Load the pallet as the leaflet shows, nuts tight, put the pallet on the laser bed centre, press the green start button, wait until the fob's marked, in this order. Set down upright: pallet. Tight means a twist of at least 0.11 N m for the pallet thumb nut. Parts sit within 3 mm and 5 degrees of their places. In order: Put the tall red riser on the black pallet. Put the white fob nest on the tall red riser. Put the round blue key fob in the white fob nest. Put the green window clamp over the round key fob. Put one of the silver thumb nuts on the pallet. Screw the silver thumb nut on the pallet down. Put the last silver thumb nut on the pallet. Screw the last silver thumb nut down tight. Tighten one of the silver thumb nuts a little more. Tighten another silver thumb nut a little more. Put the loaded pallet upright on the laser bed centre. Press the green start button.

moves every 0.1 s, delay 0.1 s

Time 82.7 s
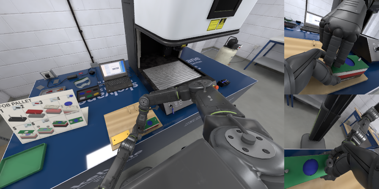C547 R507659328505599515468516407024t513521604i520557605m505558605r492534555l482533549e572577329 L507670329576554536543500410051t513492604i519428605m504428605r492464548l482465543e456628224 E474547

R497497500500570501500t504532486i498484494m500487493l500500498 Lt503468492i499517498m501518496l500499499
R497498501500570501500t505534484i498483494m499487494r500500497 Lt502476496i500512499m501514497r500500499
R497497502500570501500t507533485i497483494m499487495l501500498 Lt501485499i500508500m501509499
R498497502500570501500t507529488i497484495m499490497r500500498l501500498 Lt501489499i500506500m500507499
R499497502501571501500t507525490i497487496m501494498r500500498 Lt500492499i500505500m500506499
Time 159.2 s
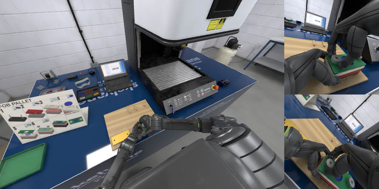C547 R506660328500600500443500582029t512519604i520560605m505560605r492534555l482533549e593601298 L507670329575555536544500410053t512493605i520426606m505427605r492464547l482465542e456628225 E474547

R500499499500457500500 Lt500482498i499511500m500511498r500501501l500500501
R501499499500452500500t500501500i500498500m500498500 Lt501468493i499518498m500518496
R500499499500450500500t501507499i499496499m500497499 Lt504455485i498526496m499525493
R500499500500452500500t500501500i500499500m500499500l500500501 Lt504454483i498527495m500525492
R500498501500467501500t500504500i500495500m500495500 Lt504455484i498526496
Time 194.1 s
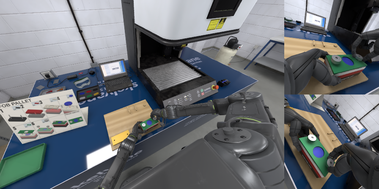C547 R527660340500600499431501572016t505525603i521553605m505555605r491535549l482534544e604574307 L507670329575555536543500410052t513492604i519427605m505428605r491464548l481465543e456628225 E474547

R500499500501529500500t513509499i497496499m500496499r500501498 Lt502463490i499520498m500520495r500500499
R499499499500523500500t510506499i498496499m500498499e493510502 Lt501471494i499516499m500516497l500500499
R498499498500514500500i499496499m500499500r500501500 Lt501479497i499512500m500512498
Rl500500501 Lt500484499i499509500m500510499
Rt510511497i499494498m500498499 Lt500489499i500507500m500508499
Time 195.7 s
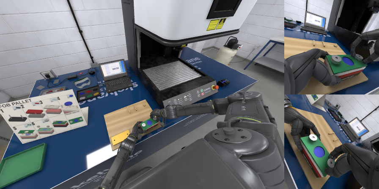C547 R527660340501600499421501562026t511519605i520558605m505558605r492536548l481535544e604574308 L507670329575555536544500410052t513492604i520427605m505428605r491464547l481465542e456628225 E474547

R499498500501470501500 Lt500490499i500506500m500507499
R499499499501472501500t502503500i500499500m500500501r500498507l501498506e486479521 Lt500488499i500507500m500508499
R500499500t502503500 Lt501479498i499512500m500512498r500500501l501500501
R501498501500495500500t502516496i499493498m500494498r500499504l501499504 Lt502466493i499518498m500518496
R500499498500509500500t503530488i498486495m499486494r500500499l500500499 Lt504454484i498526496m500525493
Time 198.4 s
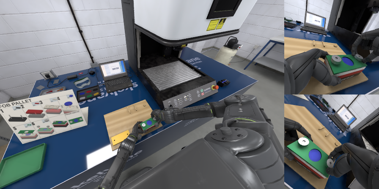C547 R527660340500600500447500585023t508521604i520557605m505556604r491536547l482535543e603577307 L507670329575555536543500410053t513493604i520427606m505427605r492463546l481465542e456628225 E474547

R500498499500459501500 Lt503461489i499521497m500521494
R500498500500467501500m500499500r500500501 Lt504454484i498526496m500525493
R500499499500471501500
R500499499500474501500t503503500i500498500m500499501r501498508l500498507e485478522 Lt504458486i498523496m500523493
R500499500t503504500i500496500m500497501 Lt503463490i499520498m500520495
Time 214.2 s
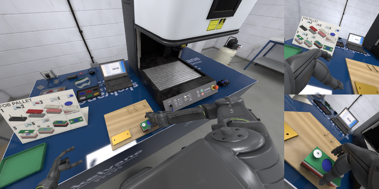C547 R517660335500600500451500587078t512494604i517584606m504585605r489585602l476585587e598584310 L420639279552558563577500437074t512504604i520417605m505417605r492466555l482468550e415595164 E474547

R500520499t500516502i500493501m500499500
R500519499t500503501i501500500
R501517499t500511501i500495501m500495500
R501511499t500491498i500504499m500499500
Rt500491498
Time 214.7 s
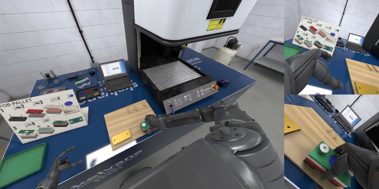C547 R517668334500600500451500587065t512504606i518579607m504583605r489584602l476584588e595589309 L420639279552558563577500437074t512504604i520417605m505417605r492466555l482468550e415595164 E474547

Rt500488497
Rt500498499i500499500m500497500r500497500
Rt500505500i500496500m500496500r500495500l500499501
Rt500507501i500496500m500495500r500495500
Rt500506501i500497500m500495500r500495500l501498501
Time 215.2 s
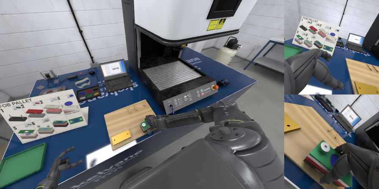C547 R517669334500600500451500587070t512497604i517580606m504580605r489581602l476583588e595589309 L420639279552558563577500437074t512504604i520417605m505417605r492466555l482468550e415595164 E474547

Rt500505500i500497500m500495500r500495500l501496502
Ri500496500m500495500r500495500l500496502
Rm500495500r500495500l500496502
Rt500503500i500497500m500495500r500495500l500501500
Rt500504500i500496500m499500500r500495500
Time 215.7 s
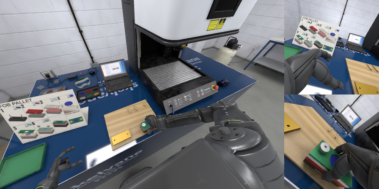C547 R517669334500600500451500587058t513504605i517575606m504574606r489574602l477579590e595589309 L420639279552558563577500437074t512504604i520417605m505417605r492466555l482468550e415595164 E474547

Rt500504500m500501500r500501500
Rt500499500i500496500r500501500
Rt500508500m500497500r500498500l500499500
Rt502526496i500487499m500491498r500496500l500498501
Rt503542488i500478497m500487497r500494500l500497501
Rt504545485i500476496m500486497r500493500l500496501
Rt504545484i499474495m500484497l500498501
Ri499473495l500494502
hold
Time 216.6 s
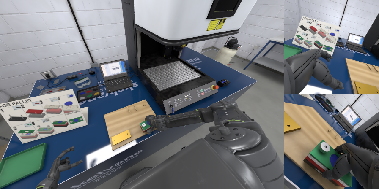C547 R517669334500600500451500587052t513508605i517572605m503573605r489573602l477578591e595589309 L420639279552558563577500437074t512504604i520417605m505417605r492466555l482468550e415595164 E474547

Rt504545484l500495502
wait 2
R501495499l500498501
R501489499
R500482499
R499474500
R498467501i500474495r501494499l500497501
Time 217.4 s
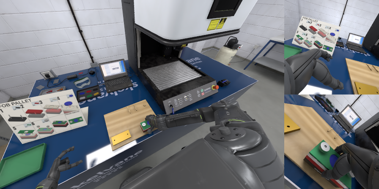C547 R517667334500600500451501587051t515508605i517572605m503572605r489572602l477576591e596588308 L420639279552558563577500437074t512504604i520417605m505417605r492466555l482468550e415595163 E474547

R497458505500501500500
R493459515500503500500e499485510
R489463526500505500500e492488514
R487470534500506500500e487493515
R486472537501507500500e485497514
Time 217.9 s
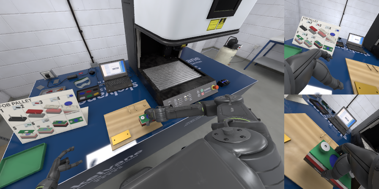C547 R514653341500600499455501589051t515508605i517572605m503572605r489571602l476575592e596583312 L420639279552558563577500437074t512504604i520417605m505417605r492466555l482468550e415595164 E474547

R486474538501507500500e483497515
R486474537501507500500e482497515
R486474537501507500500e481497515
R486473536501507500500e480497515
R486473536501507501500e479497515
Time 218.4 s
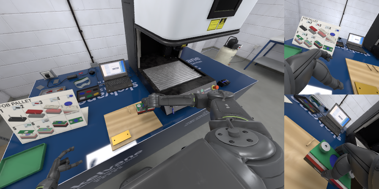C547 R509644358501600499465501594051t515508605i517572605m503572605r489571602l476575592e589582317 L420639278552558563577500437074t512504604i520417605m505417605r492466555l482468550e415595163 E474547

R486472537501507501500e477496515
R486473537501507500500e476495515
R486473537501507500500e474495515
R486473536501507500500e473495515
R486473535501507500500e472494514
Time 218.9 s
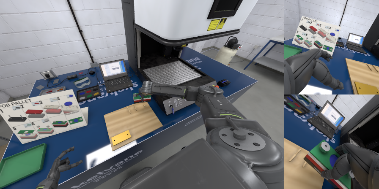C547 R502636375500600499476501597051t516508605i517572605m503572605r489571602l476575592e580581323 L420639278552558563577500437074t512504604i520417605m505417605r492466555l482468550e415595163 E474547

R487474532501506500500e473493513
R490477526501505500500e478493510
R494483515e485495507
Re492497504
hold
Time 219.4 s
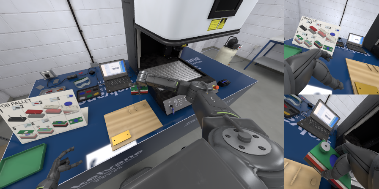C547 R498629388500600499483501599051t516508605i517572605m503572605r489571602l476575592e570579328 L420639278552558563577500437074t512504604i520417605m505417605r492466555l482468550e416595162 E474547

hold
hold
R500493498501500500500
hold
hold
B500499500
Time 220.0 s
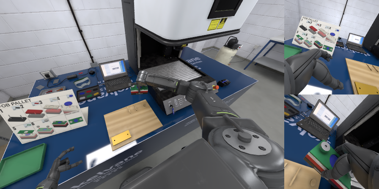C547 R498629388500600499483501599051t516508605i517572605m503572605r489571602l476575592e569579328 L420639278552558563577500437074t512504604i520417605m505417605r492466555l482468550e416595162 E474547

hold
B500497501
B500496501
B499496501
B499495501
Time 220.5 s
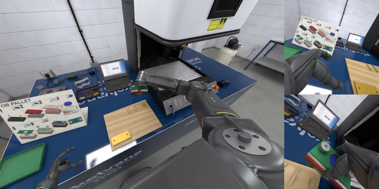C547 R498629388500600500483500599051t516508605i517572605m503572605r489571602l476575592e569579328 L420639278552558563577500437074t512504604i520417605m505417605r492466555l482468550e415595162 E474547

B499494502
B500494502
B499493502
B499492502
B499491502
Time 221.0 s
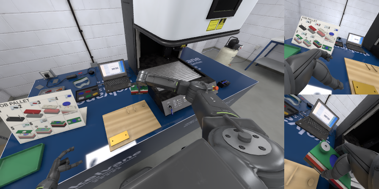C547 R498629388500600500483500599051t516508605i517572605m503572605r489571602l476575592e569579328 L420639278552558563577500437074t512504604i520417605m505417605r492466555l482468550e415595162 E474547

B499491502
B499491502
B499490502
B499490502
B499490503
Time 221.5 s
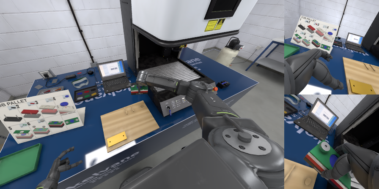C547 R498629388500600500483500599051t516508605i517572605m503572605r489571602l476575592e569579328 L420639278552558563577500437074t512504604i520417605m505417605r492466555l482468550e415595162 E474547

B499489503
B499489503
B499489502
B499489502
B499489503
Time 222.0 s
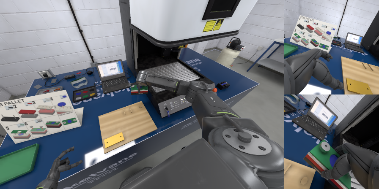C547 R498629388500600500483500599051t516508605i517572605m503572605r489571602l476575592e569579328 L420639278552558563577500437074t512504604i520417605m505417605r492466555l482468550e415595162 E474547

B499490503
B499490503
B499490502
L500499497 B499490502
B499491502
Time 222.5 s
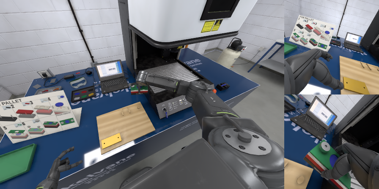C547 R498629388500600500483500599051t516508605i517572605m503572605r489571602l476575592e569579328 L420639278552558563577500437074t512504604i520417605m505417605r492466555l482468550e415595162 E474547

B499491503
B499491502
B499492502
B499493502
B499494502
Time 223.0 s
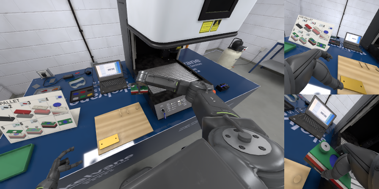C547 R498629388500600500483500599051t516508605i517572605m503572605r489571602l476575592e569579328 L420639278552558563577500437074t512504604i520417605m505417605r492466555l482468550e415595162 E474547

B499494501
B500495501
B500496501
B500497501
B499497500
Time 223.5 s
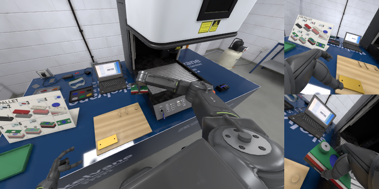C547 R498629388500600500483500599051t516508605i517572605m503572605r489571602l476575592e569579328 L420639278552558563577500437074t512504604i520417605m505417605r492466555l482468550e415595162 E474547

hold
hold
B500499501
B500498501
B500496501
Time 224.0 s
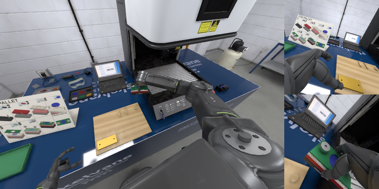C547 R498629388500600500483500599051t516508605i517572605m503572605r489571602l476575592e569579328 L420639278552558563577500437074t512504604i520417605m505417605r492466555l482468550e415595163 E474547

B500495501
B499493502
B499492502
B499491502
B499490502
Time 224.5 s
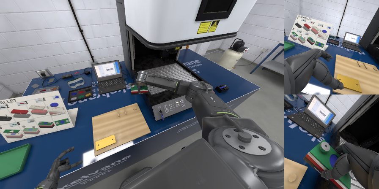C547 R498629388500600500483500599051t516508605i517572605m503572605r489571602l476575592e569579328 L420639278552558563577500437074t512504604i520417605m505417605r492466555l482468550e415595162 E474547

B499490503
B499490503
B499490502
B499491502
B499492502
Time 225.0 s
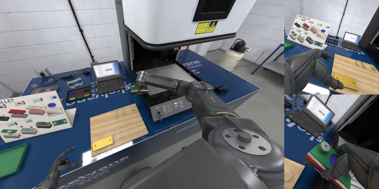C547 R498629388500600500483500599051t516508605i517572605m503572605r489571602l476575592e569579328 L420639278552558563577500437074t512504604i520417605m505417605r492466555l482468550e415595162 E474547

B499493502
B500494501
B500496501
hold
B500499500
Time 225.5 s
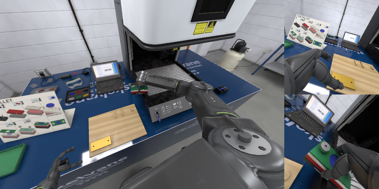C547 R498629388500600500483500599051t516508605i517572605m503572605r489571602l476575592e569579328 L420639278552558563577500437074t512504604i520417605m505417605r492466555l482468550e415595162 E474547

hold
hold
B499499501
hold
B500498501
